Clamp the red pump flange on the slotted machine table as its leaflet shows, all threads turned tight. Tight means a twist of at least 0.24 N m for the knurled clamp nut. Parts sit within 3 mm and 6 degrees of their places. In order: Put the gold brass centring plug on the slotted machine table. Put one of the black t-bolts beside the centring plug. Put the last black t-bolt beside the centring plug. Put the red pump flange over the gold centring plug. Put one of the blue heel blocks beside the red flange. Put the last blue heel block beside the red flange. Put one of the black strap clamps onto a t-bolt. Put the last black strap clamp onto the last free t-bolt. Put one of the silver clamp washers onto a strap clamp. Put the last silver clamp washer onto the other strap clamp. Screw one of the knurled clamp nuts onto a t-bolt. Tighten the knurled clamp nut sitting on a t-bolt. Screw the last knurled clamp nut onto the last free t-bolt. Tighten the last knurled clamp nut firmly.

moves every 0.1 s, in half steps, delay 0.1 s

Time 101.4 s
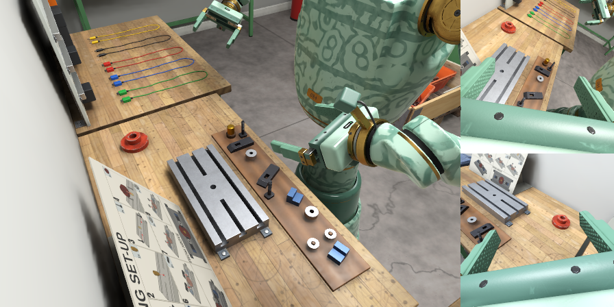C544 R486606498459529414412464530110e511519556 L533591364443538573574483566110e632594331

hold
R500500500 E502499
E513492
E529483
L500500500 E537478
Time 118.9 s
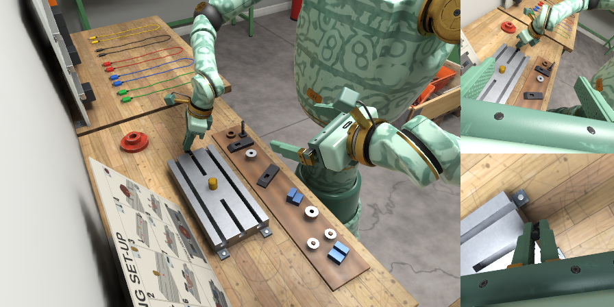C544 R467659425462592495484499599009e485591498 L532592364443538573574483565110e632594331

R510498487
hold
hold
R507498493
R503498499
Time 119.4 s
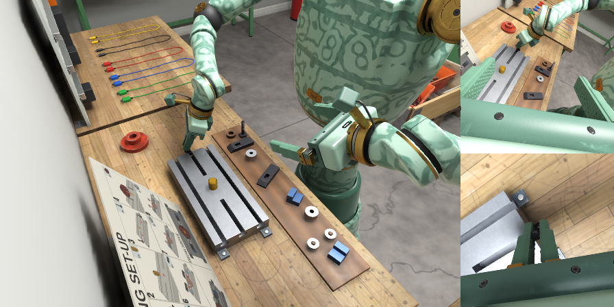C544 R467659425462592496484498599009e485591497 L532592364443538573574483566110e632594331

R499496506
R495496511
R493496515
R493498515
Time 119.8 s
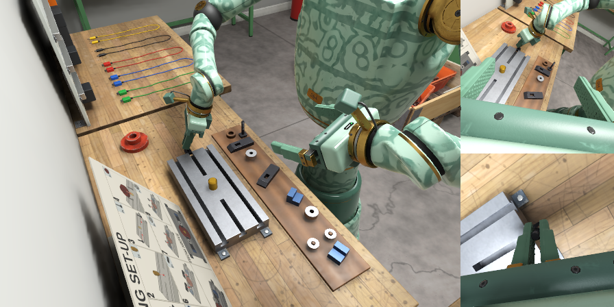C544 R466658426463593493484501599009e485590500 L533592363443537573574483566110e632594331

R496498510
hold
hold
R504500493
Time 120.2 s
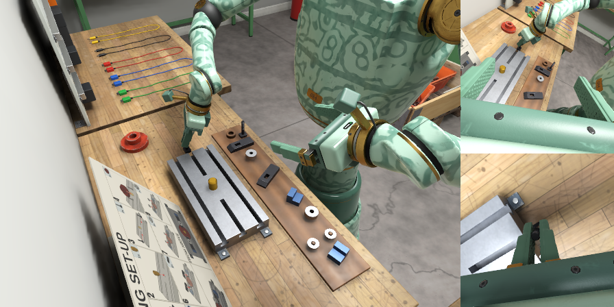C544 R465658428463593493484501599009e485590502 L533592363443538573574483566110e632594331

R507500485
R509500485
R507500488
R504502493
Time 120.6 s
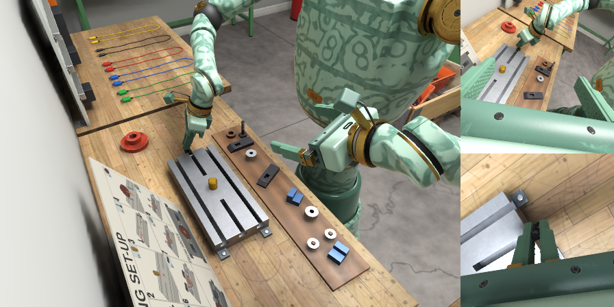C544 R467659425463593494484501599009e485590499 L533592363443538573574483566110e632594331

R504502493
R506500490
R507498488
R506496490
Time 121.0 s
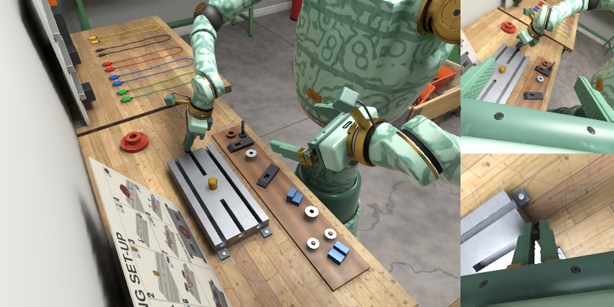C544 R467659424463593494484500599009e485591498 L532592364443538573574483566110e632594331

hold
hold
hold
R507496488
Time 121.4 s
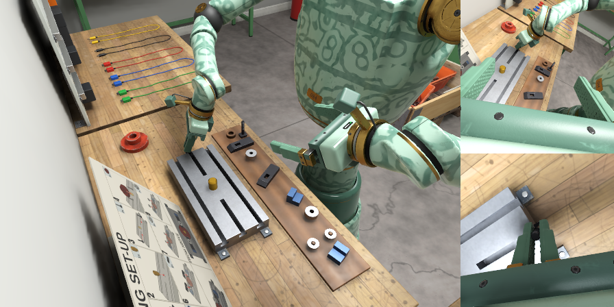C544 R468659423463593493484501599009e485591497 L532592363443538573574483566110e632594331

R515498476
R520498463
R524498458
R525498456
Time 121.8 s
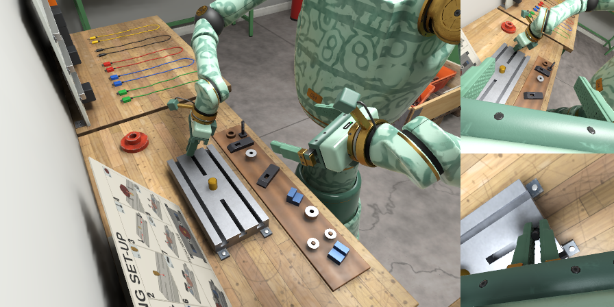C544 R470659418463593494484500599009e486592493 L533592363443538573574483566110e632594331

R525498456
R525498456
R525498456
R524498458
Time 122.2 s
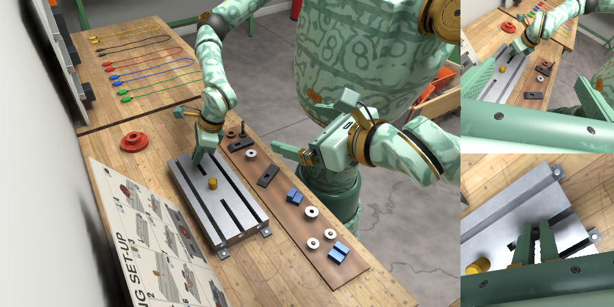C544 R476659409463593494484500599009e489593484 L533592363443538573574483566110e632594331

R523498463
R518498471
R513498480
R506498490
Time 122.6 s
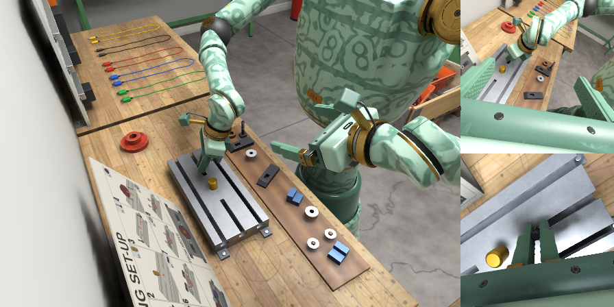C544 R479659401463593494484500599009e492594476 L533592363443538573574483566110e632594331

hold
hold
R503498499500500500512
hold
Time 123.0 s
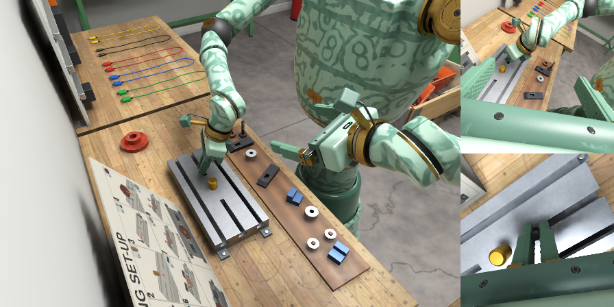C544 R480659401463593494484500599009e492594475 L532592363443538573574483566110e632594331

hold
R499500502
R499492502
R499474502
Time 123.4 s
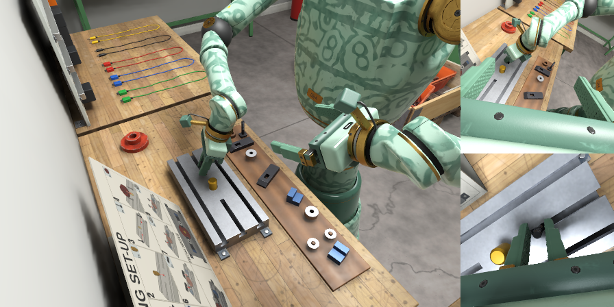C544 R480659401463593494484500599021e492593474 L533592363443538573574483566110e632594331

R498450503500498500505
R493428507
R473428521500496500512
R443450542500494500500
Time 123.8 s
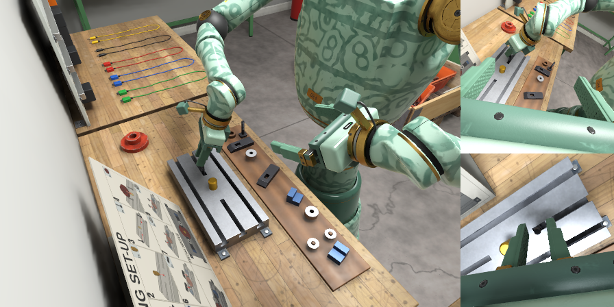C544 R479648401463593493483500598038e489590476 L533592363443537573574483566110e632594331

R423474560500492500512
R414486567500490500500
R412492566500490500508
R412496566499490502500
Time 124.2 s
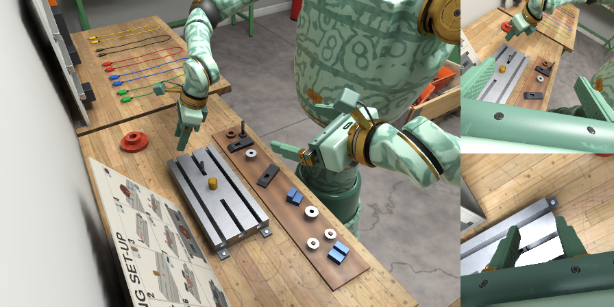C544 R463642413463593491476501597058e483585489 L532592363443538573574483566110e632594331

R411498567499490502508
R413502568499488502500
R413506568500488500504
R413510568502490501500
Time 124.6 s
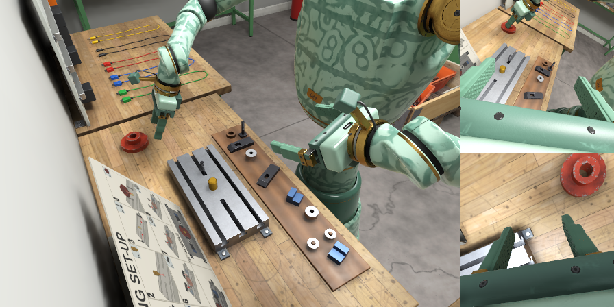C544 R445643427464592487469501595070e481583503 L533592363443538573574483566110e632594331

R412510566501490503500
R415512565499490502500
R427526556499492502500
R452548539499494502500
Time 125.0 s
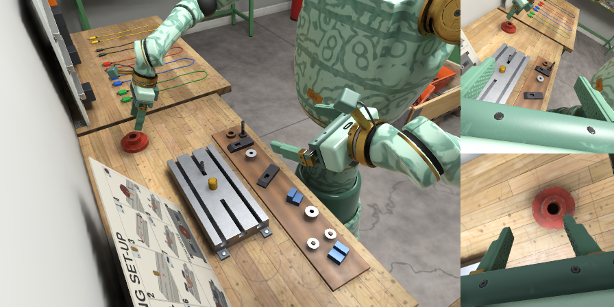C544 R426645440464592485462501593070e482582510 L533592363443538573574483566110e632594331

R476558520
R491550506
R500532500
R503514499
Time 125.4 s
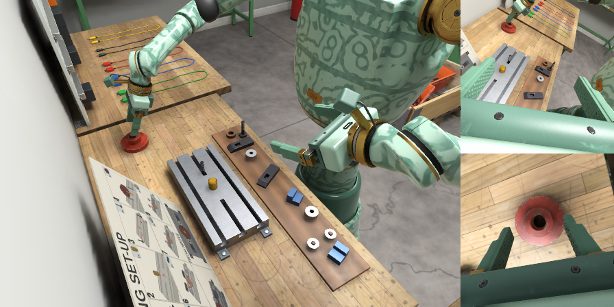C544 R421656444464592484460501592070e483586510 L533592363443538573574483566110e632594331

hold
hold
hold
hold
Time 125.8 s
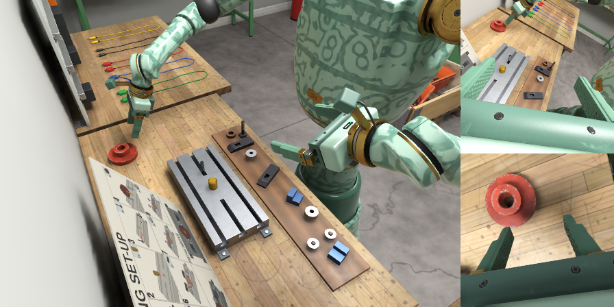C544 R422657444464592484461501592070e483587509 L533592363443538573574483566110e632594331

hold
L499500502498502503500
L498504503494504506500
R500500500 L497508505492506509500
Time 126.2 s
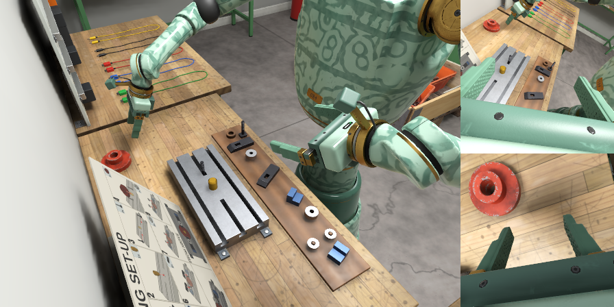C544 R422657444464592484461501592070e483587509 L532592364444538573575486565110e631595331

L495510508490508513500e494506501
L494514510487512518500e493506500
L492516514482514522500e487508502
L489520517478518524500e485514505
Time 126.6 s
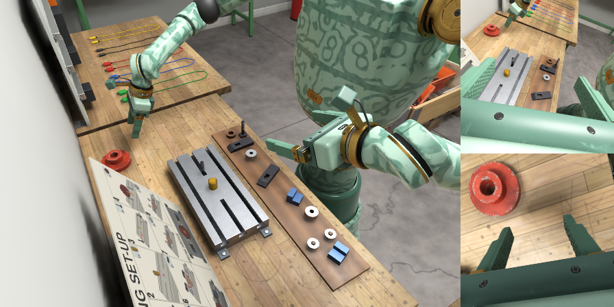C544 R422657444464592484461501592070e483587509 L531595366445538574581501559110e630596331

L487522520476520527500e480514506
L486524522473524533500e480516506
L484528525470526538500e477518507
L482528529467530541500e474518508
